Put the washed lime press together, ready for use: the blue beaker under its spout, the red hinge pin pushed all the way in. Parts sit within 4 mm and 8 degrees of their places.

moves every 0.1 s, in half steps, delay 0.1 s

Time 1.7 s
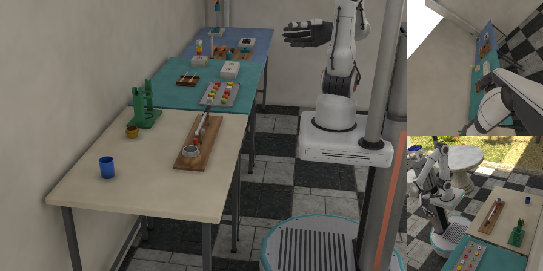C527 R593622745400500504504539592136t521485675i530648677m506649678r482650673l460647646e617560632

hold
Ri499500500m500497500
Ri497500500m500473498r500485502l500497502
Ri494500500m501437479r501441491l502469509
Ri493500499m502423446r502416458l509424494
Rm503443439r503428424l511413455
Rm502476455r501466433l506444432
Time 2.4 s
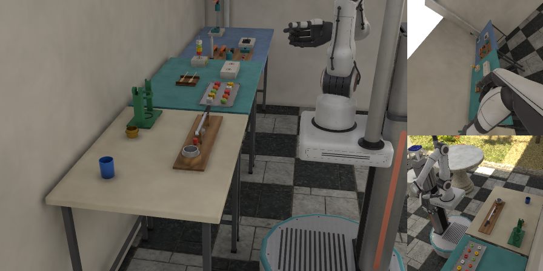C527 R593622745400500504504539592104t521484675i523646677m507574641r484574648l466590651e617560632

Rm501495482r501493464l502483451
Rm500498491r501500491l501501480
Ri499501500m500500494r501501497l501501493
R487500500503496497500t500506501i499496500l501501495
R472502500505492492500t500511501i500490500l500501496
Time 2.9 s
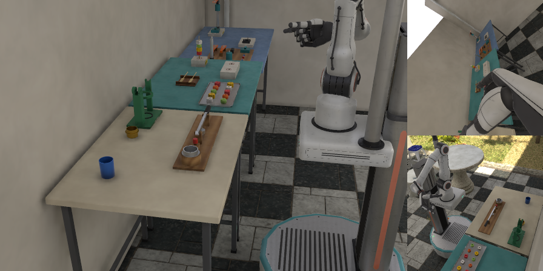C527 R593622745400500504503538592097t521484675i521644678m508562607r486557594l470554587e617560632

R452504499509486484500t500513501i500488500
R437506496511480479500t500513500i500489500
R427508493515476477500t500513500i500488500
R424508492517476477500t500513500i500488500
R423508488517476477500t500513500i500489500
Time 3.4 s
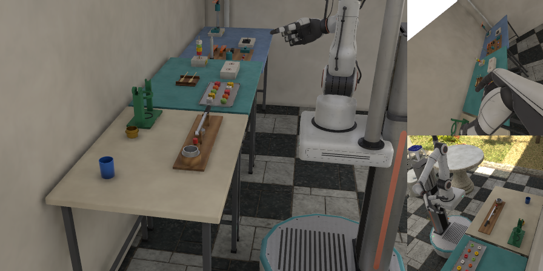C527 R578625743402517487492529596067t522505676i521624678m509562606r486557594l469555585e620560631

R423508482518476478500t500512500i500495500
R423510478518476478500t500504500i500495500
R424510475518476478500t500503500
R425510471520476480500t500502500i500495500m500500499
R426510468521474481500t500513499i501487499m500500496r500500497l501501497
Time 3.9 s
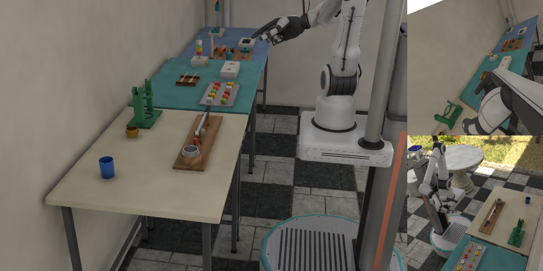C527 R557629737414540469474516595051t522516677i521614678m509562606r486557594l469555585e624560631

R426510464521474481500t500502500i500497500m500500499r500499500l501500500
R428512461522476483500i500504500m500500501r500500501
R430512456522476483500
R431512453522476483500
R432514449522474485500
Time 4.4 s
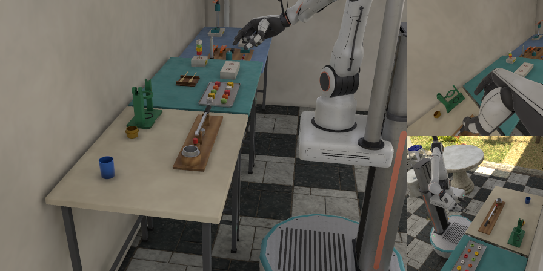C527 R538634725431560460453504588047t522520677i522614678m509562605r486557594l470555585e628560632

R436516445522474485500
R440516443523476487500
R443516440523476487500
R447518439524474489500
R450518435524474489500
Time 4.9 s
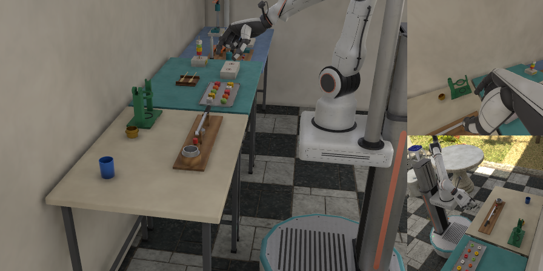C527 R522640710451578460432495574048t522519677i522614678m509562605r486557594l470555585e633560634

R453520432524476489500
R458520433526476490500
R461522431526474490500
R465524430525474493500
R469526428525474493500
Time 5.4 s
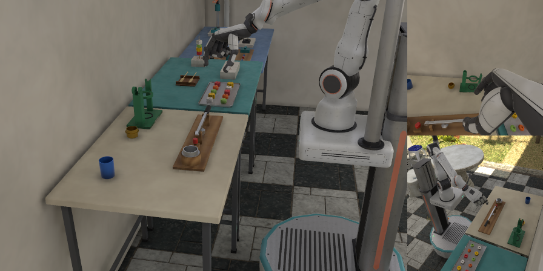C527 R511647692469590471416488553048t522519677i522614678m509562605r486557594l470555585e636560637

R474526431526474495500
R477524432526474495500
R479526433526474496500
R484526434526474496500
R487528437525474499500
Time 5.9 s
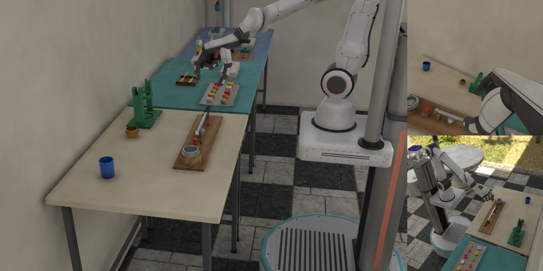C527 R505655675480597489405483527048t522519677i522614678m509562605r486557594l470555585e638559641

R489526438526474501500
R491526441524474502500
R493526443524474502500
R493526443525474503500
R494524445523474504500
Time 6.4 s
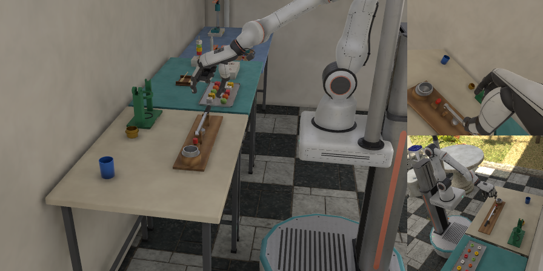C527 R502663660480598509402480498048t522519677i522614678m509562605r486557594l470555585e638559644

R495522446523472504500
R497522448523472504500
R497522446522472507500
R497522446520472507500
R497522446517470506500
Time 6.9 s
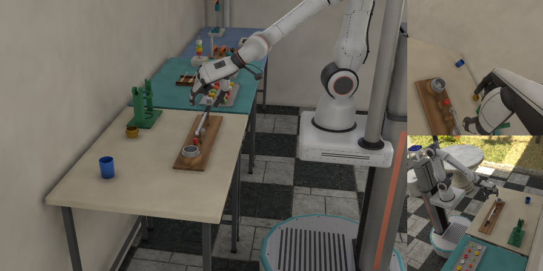C527 R500669648471592525408480468048t522519677i522614678m509562605r486557594l470555585e634559647

R497520448517468506500
R498522449515466507500
R498524449513466506500
R499526451512466504500
R499528453512466504500
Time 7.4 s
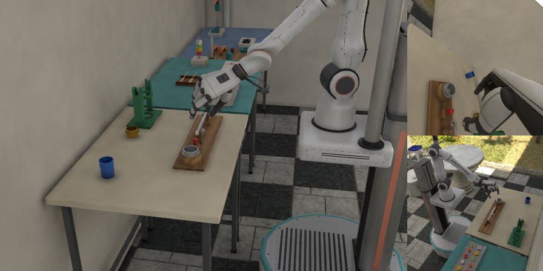C527 R498675635457585530423483438048t522519677i522614678m509562605r486557594l470555585e629558647

R499528458512466504500
R499528462512466504500
R499528464510466503500
R499528468510464503500
R499530475511464500500
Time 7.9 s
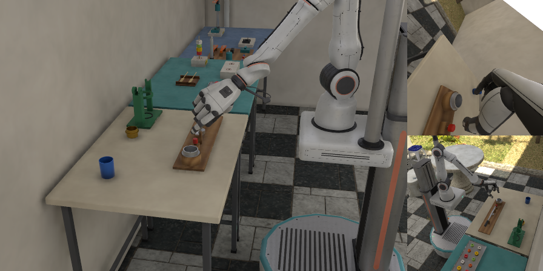C527 R497682623445580525448490415048t522519677i522614678m509562605r486557594l470555585e619558646

R497530480511466500500
R496530482509466501500
R498524488506472500500
R499518496506480498500
R500510500502488499500
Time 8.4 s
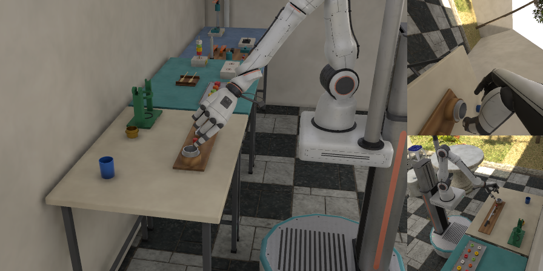C527 R495689617439578515475499403048t522519677i522614678m509562605r486557594l470555585e608560646

hold
R501498502
hold
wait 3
R503498503
hold
